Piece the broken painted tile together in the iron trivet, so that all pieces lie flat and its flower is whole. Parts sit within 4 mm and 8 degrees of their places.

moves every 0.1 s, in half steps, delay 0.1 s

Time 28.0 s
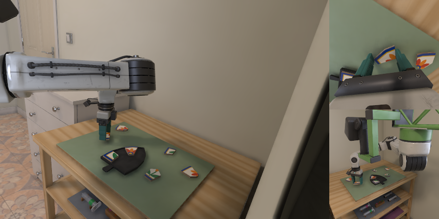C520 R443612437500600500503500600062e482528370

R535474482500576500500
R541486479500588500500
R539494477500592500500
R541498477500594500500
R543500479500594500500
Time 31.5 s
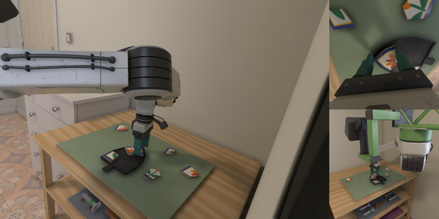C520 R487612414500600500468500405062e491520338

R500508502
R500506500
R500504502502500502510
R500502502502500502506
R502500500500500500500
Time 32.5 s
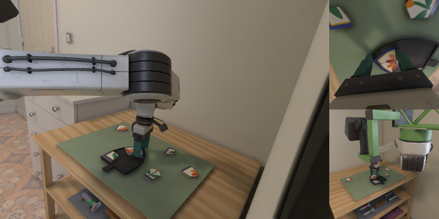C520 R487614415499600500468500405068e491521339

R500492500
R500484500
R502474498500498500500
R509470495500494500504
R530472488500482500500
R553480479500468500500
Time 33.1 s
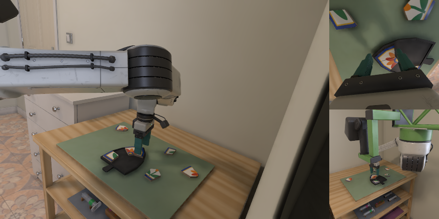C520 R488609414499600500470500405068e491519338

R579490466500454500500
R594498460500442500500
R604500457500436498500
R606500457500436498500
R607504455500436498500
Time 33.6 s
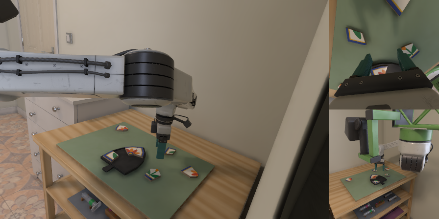C520 R508607406499600500513500401072e491521329

R602510457500436500500
R594514460500442500500
R579514468500450498500
R553512479500466498500
R528510489500482498500
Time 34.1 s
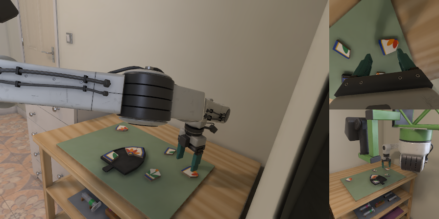C520 R534609395499600500561501421072e492529327

R511506495
hold
hold
hold
hold
R500504500
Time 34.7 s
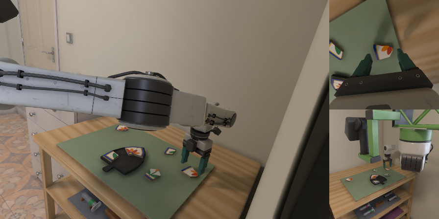C520 R538611394500600500567500426072e492531328

R500510500
R500518502
R500520500
R500520500
R500514500500500500481
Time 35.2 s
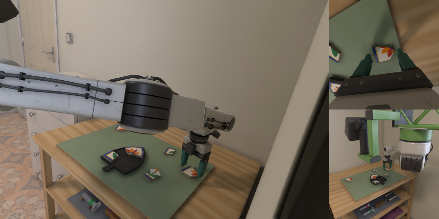C520 R538615394500600500567500426072e492533328

R500510500
hold
hold
hold
hold
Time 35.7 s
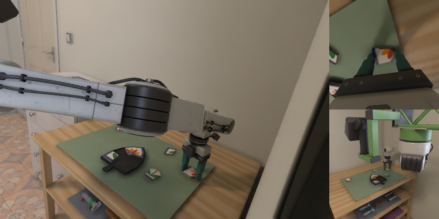C520 R538617394500600500567500426057e492534329

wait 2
R498492500
R494482501
R477470505
R454464510
R421466518
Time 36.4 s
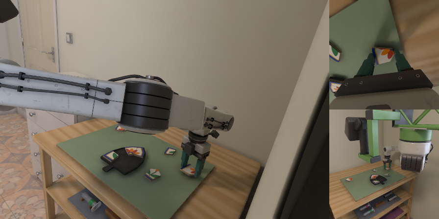C520 R536613394500600500567500426057e492532328

R396474523
R382484525
R376492526
R371498528
R374500526500502502500
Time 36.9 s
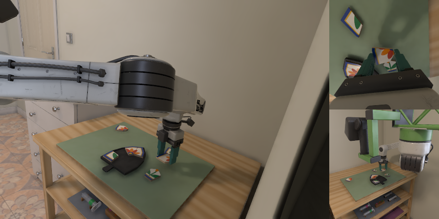C520 R509608400501600500567500426057e491522323

R373502528
R378504526
R388506524
R407508520
R438508512
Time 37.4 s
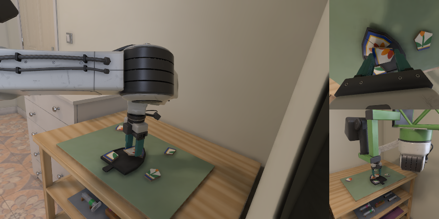C520 R477609407500600500566500425057e491519332

R467506506
R488502502
hold
hold
hold
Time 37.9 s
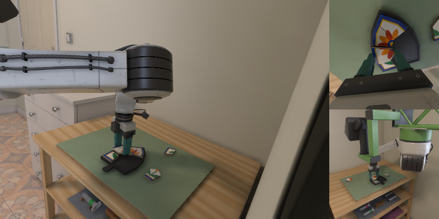C520 R468610409500600500566500425057e491519336

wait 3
R500502500
R500504500500500498500
R500504500
R500504500
R500506500
R500508500
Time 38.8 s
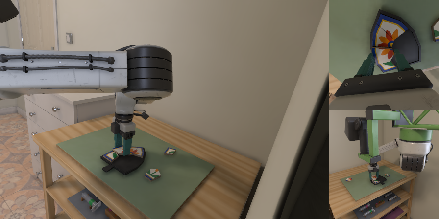C520 R468611409501600500566500425057e491519337

R500510500
R498510500
R498506500
R498502500500498500500
R500500500
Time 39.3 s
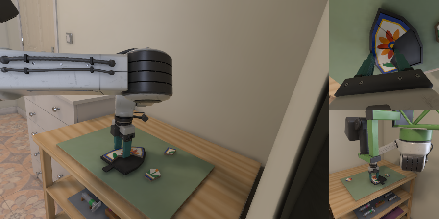C520 R468613409501600500566500425057e491521337

hold
hold
hold
hold
R500500500500500500510
R500500500500500500506
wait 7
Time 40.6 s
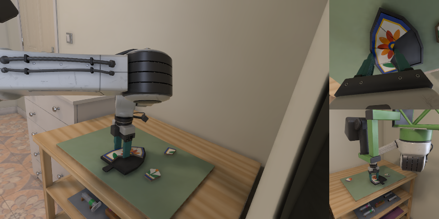C520 R468614409500600500567500426060e491521337

R500500500
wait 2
R500492500
R500484500
R502474500
R508470503500504500504
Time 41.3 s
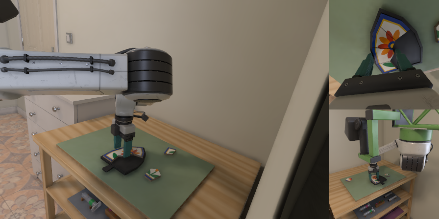C520 R468612409500600500567500426063e491520337

R529474510500512500500
R552482519500522500500
R577490528500530500500
R592496536500536500500
R602500539500540500500
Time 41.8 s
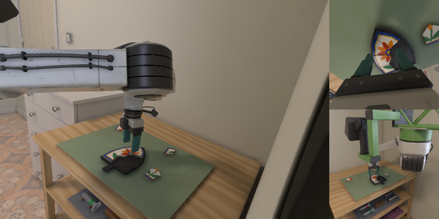C520 R478607413500600500556500417067e491518337

R604500540500542500500
R604504540500542500500
R602508537500542498500
R592514534500538498500
R579516528500532498500
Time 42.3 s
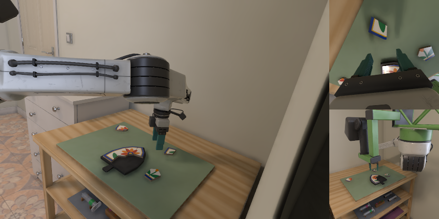C520 R506608423500600500521500402067e490525346

R552514519500520498500
R527510512500510498500
R509506505
hold
hold
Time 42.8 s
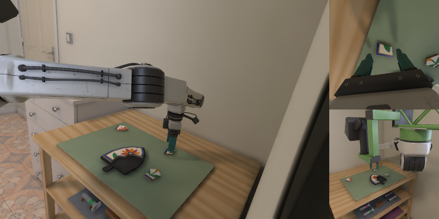C520 R518611428500600500504500400067e488530354

hold
hold
R500504500
R502512500
R500518500502502500500
R500520500
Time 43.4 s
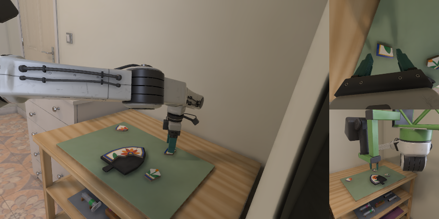C520 R518612428500600500504500400067e488531354

R500520500
R500516500500500500480
R500508500
R500504500
hold
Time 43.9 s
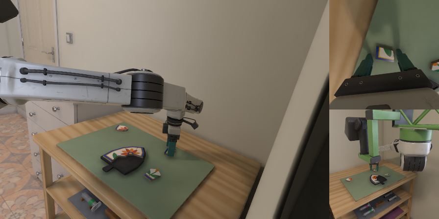C520 R518616428500600500504500400067e488534354

hold
hold
hold
hold
R498490498
R498480498500496500500
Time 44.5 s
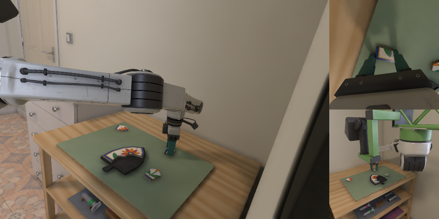C520 R518617428500600500504500400052e488534354

R491470491500482500500
R482466484500466500500
R471466472498442502500
R462472463498424502500
R455484456500412500500
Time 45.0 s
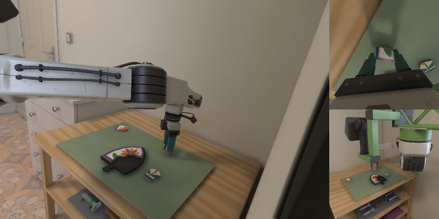C520 R514610424500600500528500404052e490528349

R454494454500410500500
R453500456500408500500
R453500456500408502500
R454500454500408502500
R454500454498408500500
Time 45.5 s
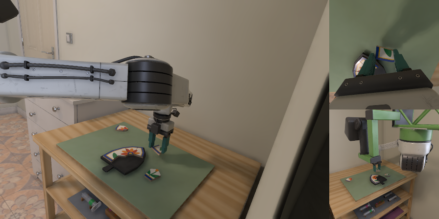C520 R502608413500600500589500455052e491524334

R453498456498406500500
R453498456500406500500
R456500454500408500500
R456500454500408502500
R453502456498408502500
